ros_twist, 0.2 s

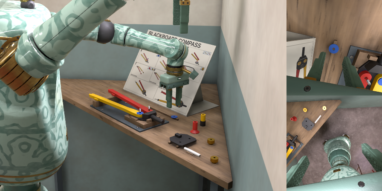R 473 -86 444, 0 0 -100, -10 -100 0, 110. L 561 305 64, -1 0 -100, -87 -49 1, 36. Base. Camera 169 -1223 662, 17 93 -34, 98 -17 0

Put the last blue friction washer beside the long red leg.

right_twist: {linear: {x: 0.000, y: 0.000, z: 0.000}, angular: {x: 0.00, y: 0.00, z: 0.00}}
right_gripper: {position: 0.110}
left_twist: {linear: {x: 0.006, y: 0.000, z: -0.078}, angular: {x: 0.01, y: 0.01, z: -0.01}}
left_gripper: {position: 0.036}
cmd_vel: {linear: {x: 0.000, y: 0.000}, angular: {z: 0.00}}
